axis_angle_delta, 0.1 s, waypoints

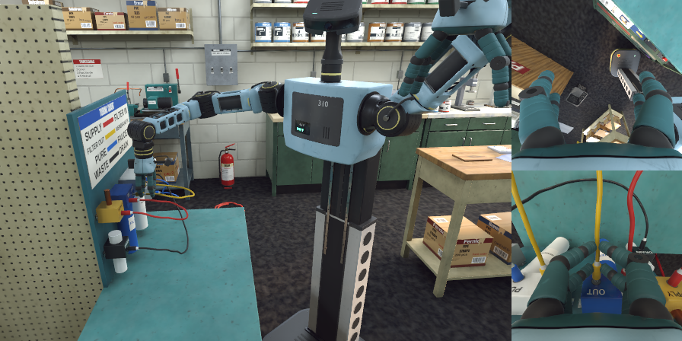R 514 -399 245, 3 -3 -100, 54 84 -1, 1, tips 18 -7 132, 19 10 132, -19 11 130, -19 -11 130. L 348 451 659, 0 0 -100, 0 -100 0, 112, tips 19 66 131, 19 -66 131, -19 -66 131, -19 66 131. Base. Camera 896 636 724, -61 -71 -36, -76 65 0

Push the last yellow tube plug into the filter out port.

right position: 0.6 -0.5 0.0; rotation: 0.71 0.43 -0.56 0.5; gripper: 0.0; thumb: 0.0 3.3 -2.4; index: 0.0 -4.4 -3.7; middle: 0.0 -4.0 -3.1; ring: 0.0 3.9 -3.1
left position: 0.1 -0.1 0.0
base: 0.0 0.0 0.0
